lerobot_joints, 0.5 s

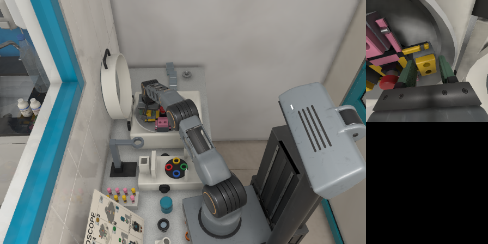R joints 75 64 54 6 50 -158, 244 -627 123, 14 -19 -97, 97 -17 17, 51. Torso joints 557. Base. Camera 291 445 1228, -14 -65 -75, -98 21 0
{"j1.pos": 75.1, "j2.pos": 63.7, "j3.pos": 53.6, "j4.pos": 6.4, "j5.pos": 50.1, "j6.pos": -158.0, "grip.pos": 54, "t1.pos": 556.8, "forward.pos": 0.0, "left.pos": 0.0, "turn_left.pos": 0.0}

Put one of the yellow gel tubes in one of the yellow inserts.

{"j1.pos": 75.1, "j2.pos": 56.7, "j3.pos": 51.7, "j4.pos": 5.8, "j5.pos": 58.9, "j6.pos": -156.8, "grip.pos": 54, "t1.pos": 556.8, "forward.pos": 0.0, "left.pos": 0.0, "turn_left.pos": 0.0}
